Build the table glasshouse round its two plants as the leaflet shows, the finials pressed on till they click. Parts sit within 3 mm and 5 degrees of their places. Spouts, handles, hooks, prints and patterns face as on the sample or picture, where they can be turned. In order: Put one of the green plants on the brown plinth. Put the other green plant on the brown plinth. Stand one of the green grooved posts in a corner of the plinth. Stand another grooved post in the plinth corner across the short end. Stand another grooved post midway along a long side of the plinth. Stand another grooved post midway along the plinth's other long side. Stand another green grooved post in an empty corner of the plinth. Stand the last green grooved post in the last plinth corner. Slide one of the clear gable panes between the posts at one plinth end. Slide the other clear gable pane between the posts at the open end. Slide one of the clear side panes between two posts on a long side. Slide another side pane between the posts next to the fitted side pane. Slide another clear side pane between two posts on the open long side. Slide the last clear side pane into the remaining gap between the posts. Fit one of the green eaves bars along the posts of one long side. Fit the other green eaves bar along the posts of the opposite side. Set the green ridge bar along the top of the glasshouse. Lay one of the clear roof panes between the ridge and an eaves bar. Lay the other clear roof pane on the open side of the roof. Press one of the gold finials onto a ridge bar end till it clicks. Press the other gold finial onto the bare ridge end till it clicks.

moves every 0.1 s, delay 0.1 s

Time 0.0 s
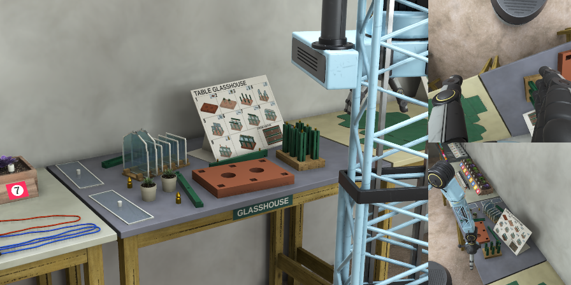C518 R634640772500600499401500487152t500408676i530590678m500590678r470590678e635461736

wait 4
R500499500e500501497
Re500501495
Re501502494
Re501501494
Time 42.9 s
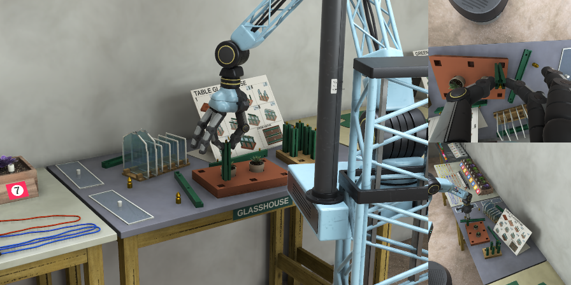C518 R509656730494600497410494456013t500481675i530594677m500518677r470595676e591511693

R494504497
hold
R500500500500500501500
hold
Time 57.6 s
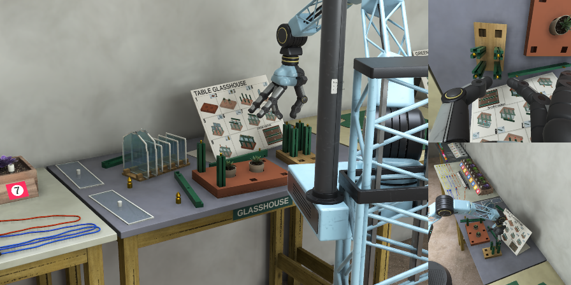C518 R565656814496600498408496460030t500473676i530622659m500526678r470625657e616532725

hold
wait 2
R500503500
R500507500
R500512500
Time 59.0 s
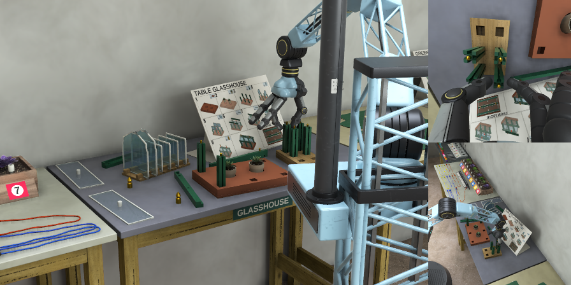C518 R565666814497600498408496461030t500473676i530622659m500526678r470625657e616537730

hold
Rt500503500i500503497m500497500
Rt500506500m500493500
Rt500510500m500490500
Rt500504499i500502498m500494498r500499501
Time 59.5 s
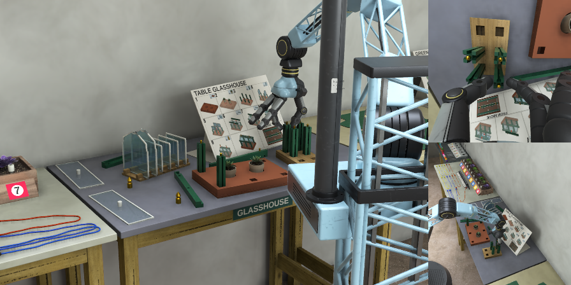C518 R565666814497600498408496460025t500475676i530622660m500523678r470625657e616537730

Rt500514495i500499500m500479491r500497503
Rt500525488i500497502m500462479r500494505
Rt500532483i500495504m500454471r500491507
Ri500495504r500492506
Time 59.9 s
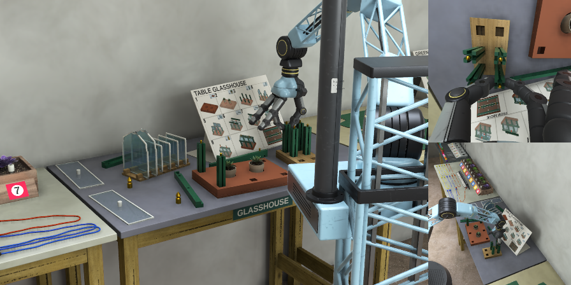C518 R565666814497600498408496460015t500480675i530617664m500518677r470622660e616536730

R500497500t500531484i500496503m500454472r500492506
R500493500i500497502r500492505
R500485499i500497502m500454471r500492505
R500478499r500492505
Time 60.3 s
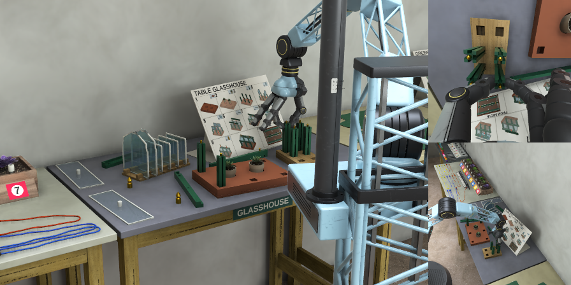C518 R565665814497600498408496460014t500481674i530610669m500518677r470611667e616536729

R494472494i500498501r500492505
R483471486r500492505
R472473477i500498501r500494503
R465480470499499500500i500496502
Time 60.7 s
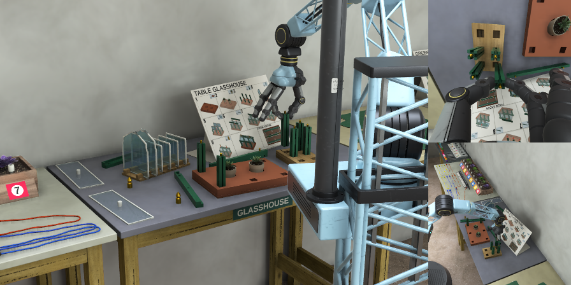C518 R562654811496600499408496461014t500481674i530607671m500518677r470602673e615530724

R462487467499499501500
R461492465i500496502r500497501
R464493462499499501500i500495502r500497501
R467493459
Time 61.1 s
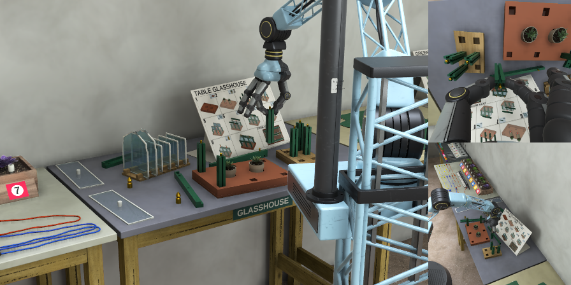C518 R547648797496600498409496460014t500481674i530603673m500518677r470597675e609524716

R474493456499499501500i500495502
R479493452i500495502r500499500
R485493450499499501500
R490493449499499501500
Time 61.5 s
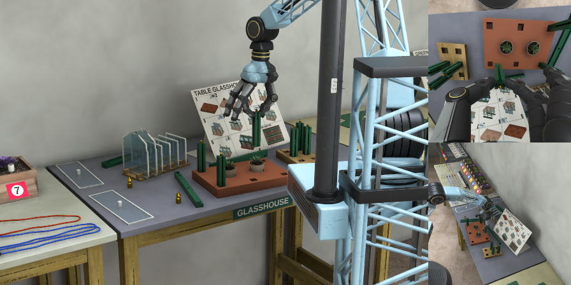C518 R535645778495600498409495458014t500481674i530597675m500518677r470595676e605516706

R494495449499499501500
R497499448499499501500
R499508452499499501500
R499520459
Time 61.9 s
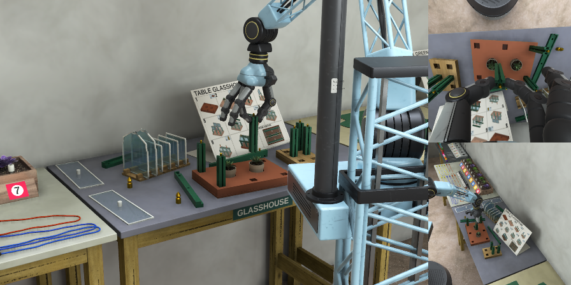C518 R532643756494600497410493457014t500481674i530595676m500517677r470594676e604508692

R499527470
R499528483
R500523492
R500517498
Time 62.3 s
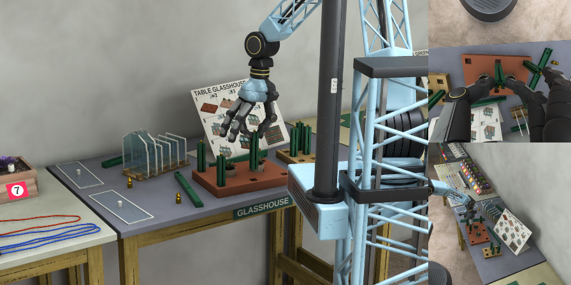C518 R532653742494600497410493457014t500481674i530595676m500517677r470594676e603507689

R500509499
hold
hold
hold
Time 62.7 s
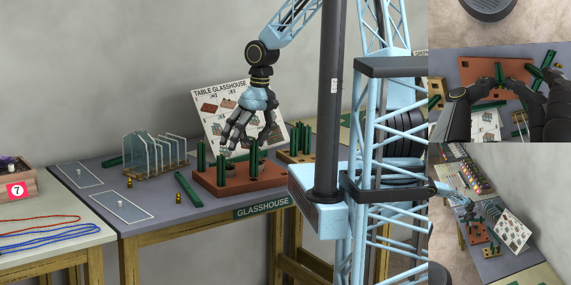C518 R532658742493600497410493457014t500481674i530595676m500517677r470594676e602509693

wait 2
R500503500
R500505500
R500506500
R500506500
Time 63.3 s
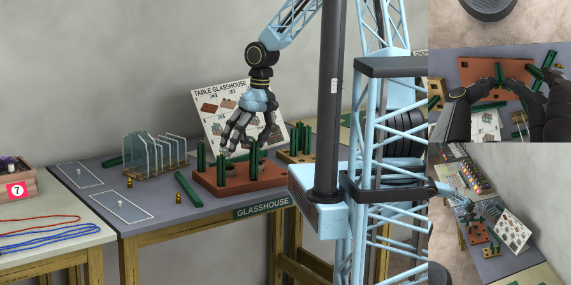C518 R532659742493600496410493457014t500481674i530595676m500517677r470594676e601509693

R500507500
R500509500
R500510500
R499512500
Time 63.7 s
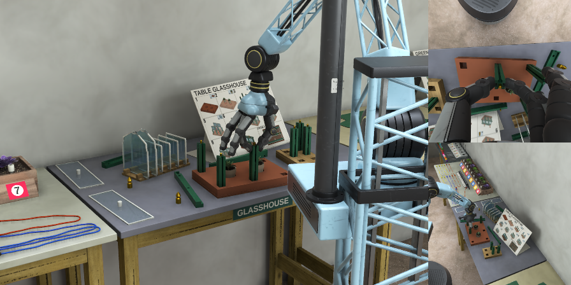C518 R532662742493600497410493457013t500481674i530595676m500518677r470594676e601510696

R499514500501499499500
R500515499
R501513499
R501511500
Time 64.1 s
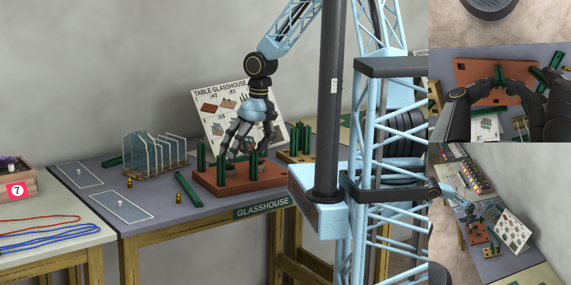C518 R532667742494600498410494456013t500481674i530595676m500518676r470594676e599512698

R501511500
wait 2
R500506499t500515494m500474489
R499502499t500499500m500499500
R499502499m500499500
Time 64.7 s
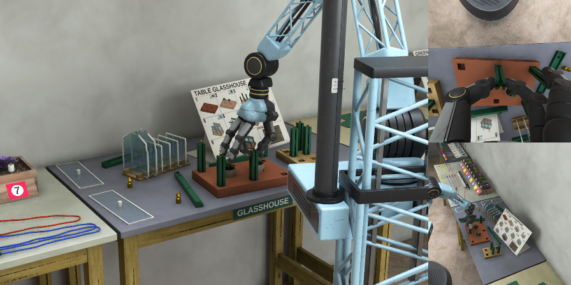C518 R532667742494600498410494456014t500482674i530595676m500518676r470594676e599512698

R500501500m500499500
R500496500t500500499m500499500
R500488500t500499500i500502499m500501500r500502499
R500475500t500498500m500502499
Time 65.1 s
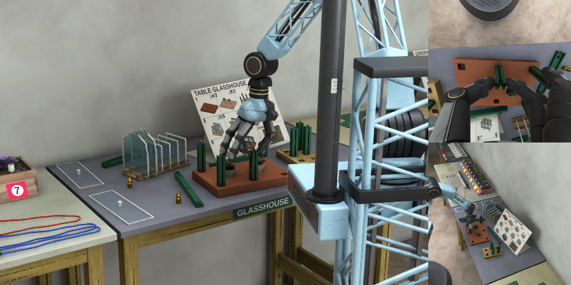C518 R532666742494600497410494456018t500479674i530595676m500521677r470594676e599512698

R503465504t500498500
R512468519t500497501i500510495m500503500r500510495
R522477536t500496501i500516491m500503501r500515492
R529487546i500516490r500521488
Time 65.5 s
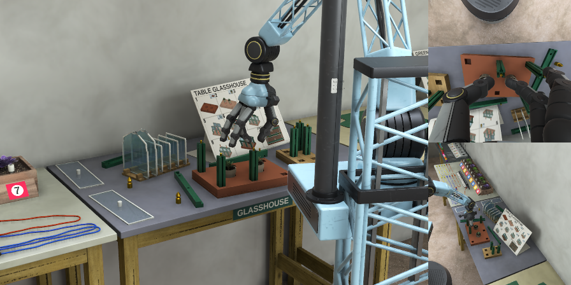C518 R534654745494600498410494456022t500477674i530598674m500523677r470598674e603508691

R530494548499499500500t500497501i500515490r500518488
R530498548i500511492m500501501r500513490
R530501549500499500500t500498501i500509494r500507494
R531501548i500507495r500504496e518516524
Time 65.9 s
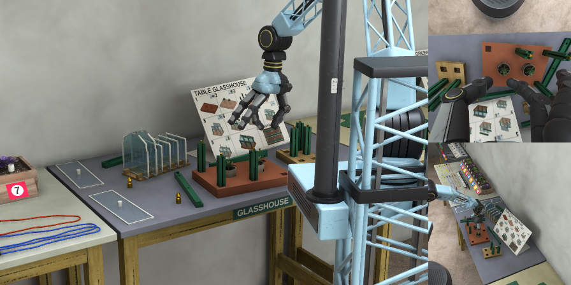C518 R545650765494600496411493455028t500474675i530618662m500525678r470620661e610511698

R530501548r500502498
R530501548
R529501547501499500500i500501499r500501499
R530501548
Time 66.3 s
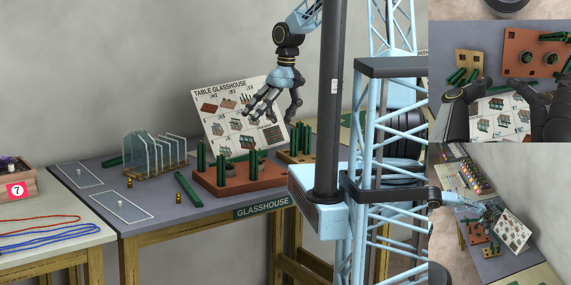C518 R558650786494600496411492454029t500473676i530623658m500525678r470624657e617518709

R530501548500499500500
R529503546
R528506543
R523510536
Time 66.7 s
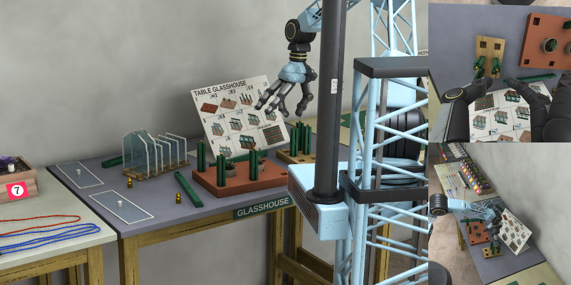C518 R570651807493600495412492453029t500473676i530623658m500525678r470624657e622528720

R517512527501499500500
R509512516
R504509507
R500505502
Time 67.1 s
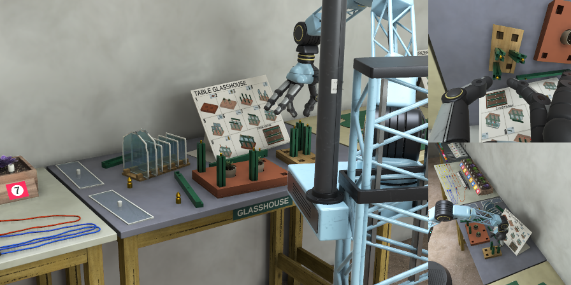C518 R578656819493600495413491452029t500473676i530623658m500525678r470624657e625536728

R500502500
hold
hold
hold
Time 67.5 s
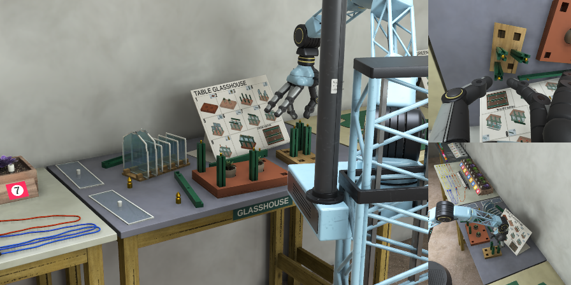C518 R578657819493600496413492452029t500473676i530623658m500525678r470624657e625537728

R500502500500502500500
R500505500500503500500
R500511500500504500500
R500515501500505500500
R500517501
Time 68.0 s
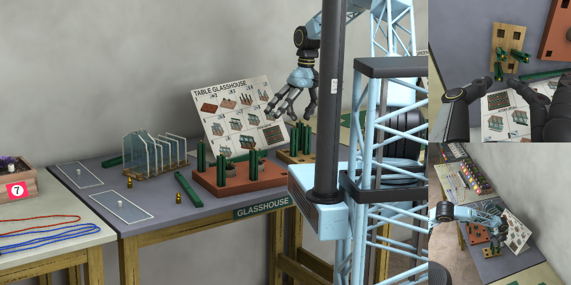C518 R578659819493600496411492456029t500473676i530623658m500525678r470624657e625537729

R500516500
R501513499
R500509500
R500504500
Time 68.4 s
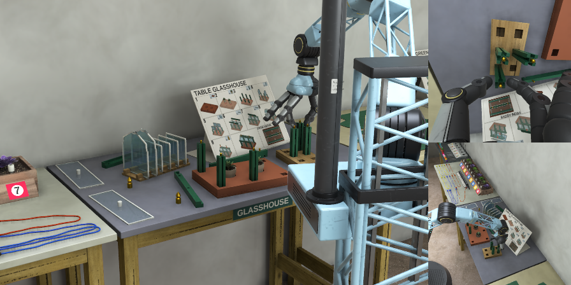C518 R578666820493600496410492458029t500473676i530623658m500525678r470624657e625540731

hold
hold
hold
Rt500501500m500498500
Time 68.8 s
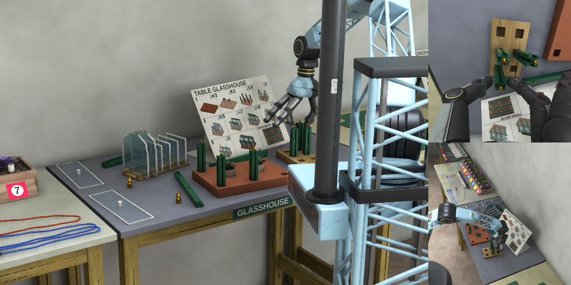C518 R578667820493600496410492458029t500473676i530623658m500525678r470624657e624540731

Rt500505500m500495500
Rt500508500m500495500
Rt500504500m500495500
Rt500505500m500495500
Rt500501500m500498499
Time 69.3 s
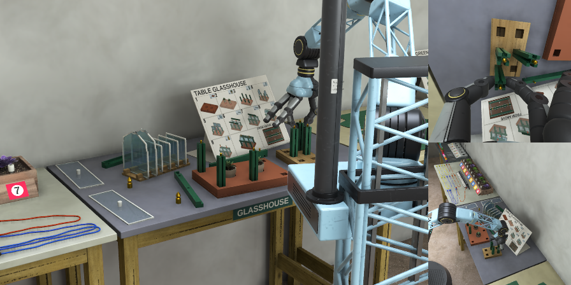C518 R578667820493600496410492458019t500478676i530623658m500521678r470624657e624540731

Rt500513495i500499501m500480491r500497503
Rt500524489i500496503m500463480r500495504
Rt500533482i500492506m500453470r500493506
R500495500t500532483i500492506m500454471r500492506
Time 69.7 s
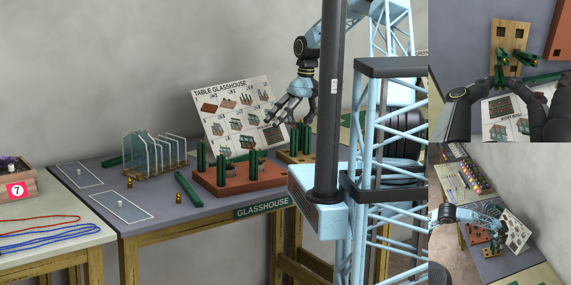C518 R578667820493600496410492458015t500480675i530622660m500518677r470622659e624540731

R500489499i500492506r500492506
R498481498i500492505r500492506
R494477495i500492505r500492505
R480480486i500492505r500492505
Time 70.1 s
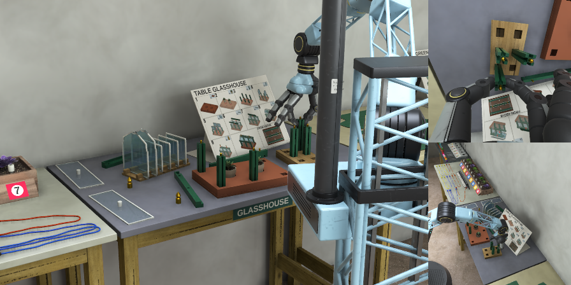C518 R578663819493600496410492458014t500481675i530611667m500518677r470613666e624538730

R466487477i500492505r500492505
R458493471i500492505r500492505
R456496469i500493504r500492504
R456498468r500492504
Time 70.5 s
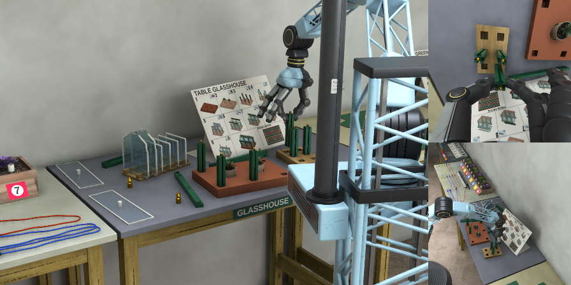C518 R566657811493600497410492458014t500481675i530602673m500518677r470603672e619532724

R456499469500499500500
R456500469
R456499469
R456499469
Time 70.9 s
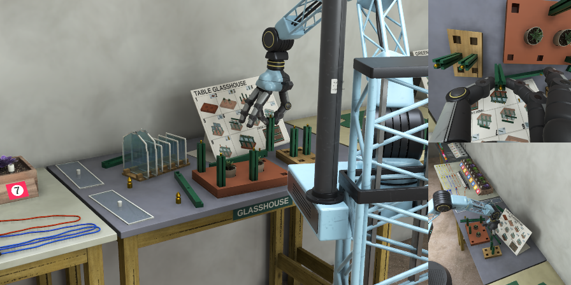C518 R547657797494600497410493457014t500481675i530598675m500518677r470596676e610527720

R456499468
R457500470
R460501471499499500500
R467503476
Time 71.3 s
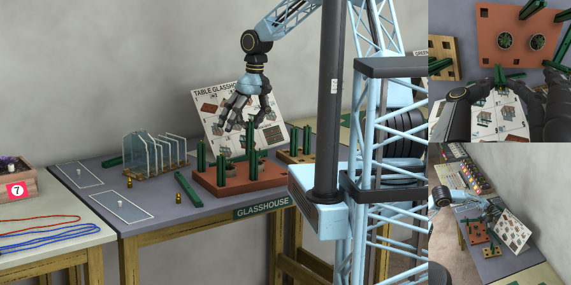C518 R529656783494600497410493457014t500481675i530598676m500518677r470595676e600524716

R474504482
R484505488500500501500
R491505493
R497503498
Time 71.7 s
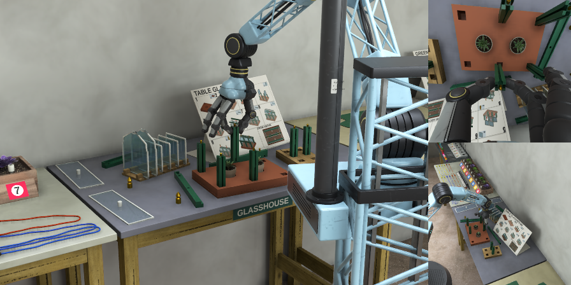C518 R517658775494600496410493457014t500481675i530598676m500518677r470595676e594524715

R499501500
hold
hold
hold
R500502500
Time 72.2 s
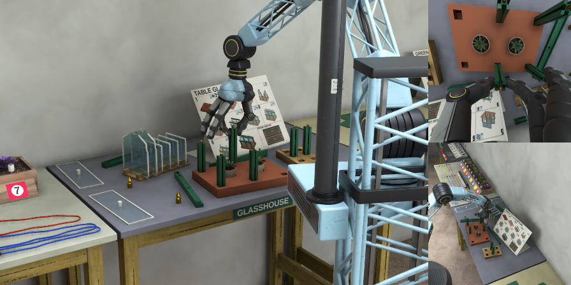C518 R516659774493600496410492457014t500481675i530598676m500518677r470595676e594525716

R499504500
R499506500
R500505500
R501505500
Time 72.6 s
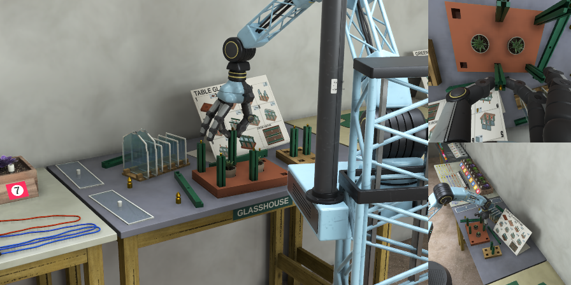C518 R516661774493600496410492457014t500481675i530598676m500518677r470595676e593525716

R500506500
R500508500
R500509500
R500511500
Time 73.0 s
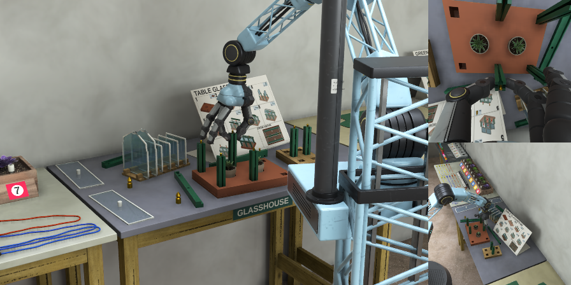C518 R516664774493600496410492457013t500481674i530598676m500518677r470595676e593526717

R500512500
R500513500
R501513500
R501512500
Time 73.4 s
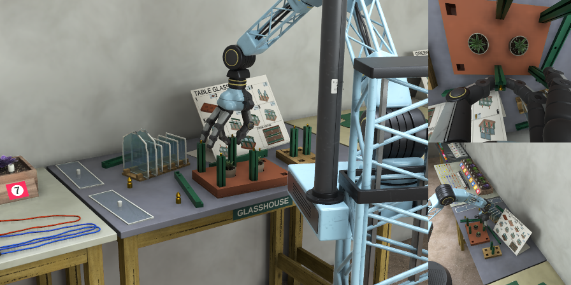C518 R516667774493600496410492457013t500481674i530598676m500518677r470595676e592528719

R501510500
R501511500
R501510500500500499500
hold
hold
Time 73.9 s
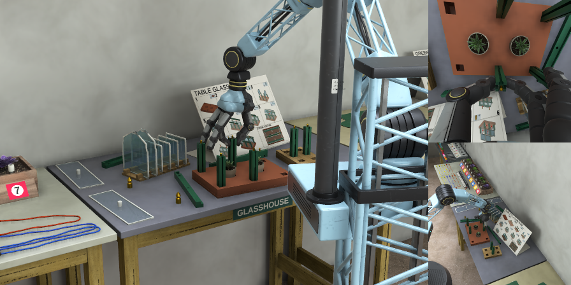C518 R516668775493600497410492457013t500482674i530598676m500519676r470595676e591528720

R500506499t500515494m500474489
R500502499t500499500m500499500
R500501499m500500501
R500501500
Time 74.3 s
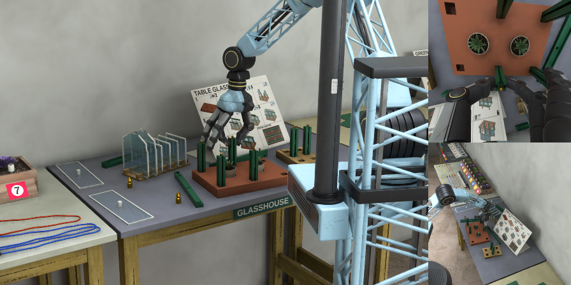C518 R516668774494600497410493457015t500481674i530598676m500519677r470595676e591528719

R500497500t500500499m500499500
R500490500t500499500m500500499
R500478500t500497500m500502499
R503468501m500502499
